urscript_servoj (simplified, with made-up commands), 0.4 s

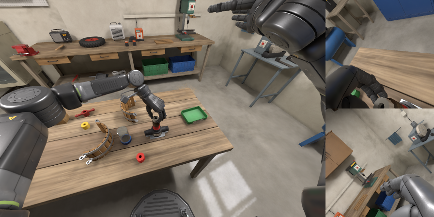R joints 99 53 -52 125 -147 92 -36, 512 -221 566, 87 49 -10, 49 -87 3, 96, tips 15 -12 123, 21 106 124, 4 106 125, -13 107 122, -28 104 102. L joints 93 21 -96 77 126 -69 -70, 465 -1 144, 0 1 -100, 46 89 1, 23, tips 15 -27 124, 24 -65 125, 6 -65 125, -10 -41 57, -21 -40 52. Torso joints 273. Base. Head -4 42. Camera 104 -7 585, 70 -6 -71, -8 -100 0
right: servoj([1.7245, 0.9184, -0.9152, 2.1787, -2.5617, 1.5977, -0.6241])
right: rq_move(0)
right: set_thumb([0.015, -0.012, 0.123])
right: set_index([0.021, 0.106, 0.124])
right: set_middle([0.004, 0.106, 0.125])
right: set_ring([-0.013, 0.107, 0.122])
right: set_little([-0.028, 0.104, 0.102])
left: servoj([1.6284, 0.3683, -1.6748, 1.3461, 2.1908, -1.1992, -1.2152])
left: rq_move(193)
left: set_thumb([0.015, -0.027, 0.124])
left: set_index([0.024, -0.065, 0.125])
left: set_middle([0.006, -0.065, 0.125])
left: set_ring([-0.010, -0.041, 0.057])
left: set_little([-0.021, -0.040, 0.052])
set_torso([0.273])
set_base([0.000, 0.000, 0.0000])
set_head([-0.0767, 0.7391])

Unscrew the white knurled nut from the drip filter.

right: servoj([1.7231, 0.9193, -0.9153, 2.1778, -2.5624, 1.5968, -0.6241])
left: servoj([1.8162, 0.5043, -1.9275, 1.7128, 1.8669, -0.6521, -0.2661])
left: rq_move(233)
left: set_thumb([0.019, -0.047, 0.118])
left: set_index([0.022, -0.054, 0.122])
left: set_middle([0.006, -0.055, 0.121])
left: set_ring([-0.010, -0.042, 0.057])
left: set_little([-0.021, -0.041, 0.052])
set_base([0.000, 0.000, 0.0001])
